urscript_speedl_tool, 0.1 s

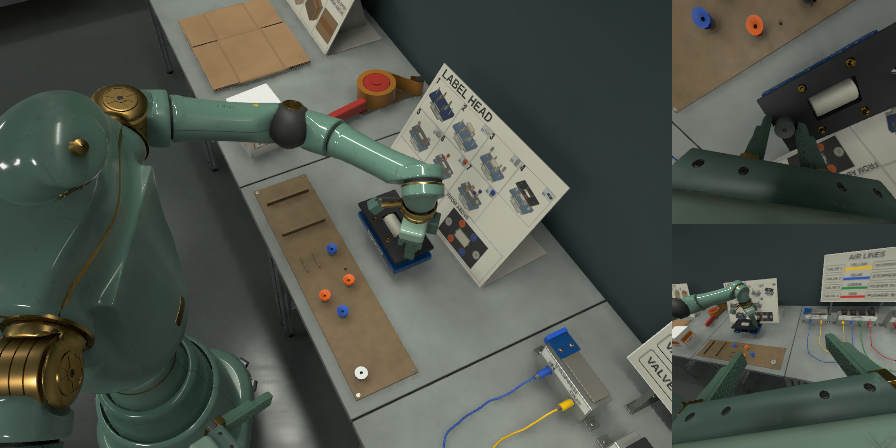R -51 738 211, 66 41 63, 71 -5 -71, 110. L 159 1041 691, 1 100 0, 29 0 96, 34. Base. Camera 2000, 0 81 58, 100 0 0

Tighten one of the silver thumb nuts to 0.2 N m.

speedl(in_tool([0.000, 0.000, 0.000, 0.00, 0.00, 0.00]), a=5) # right
rq_move(0) # right
speedl(in_tool([0.002, -0.001, 0.005, -0.01, 0.00, 0.03]), a=5) # left
rq_move(255) # left
set_base([0.000, 0.000, 0.00])
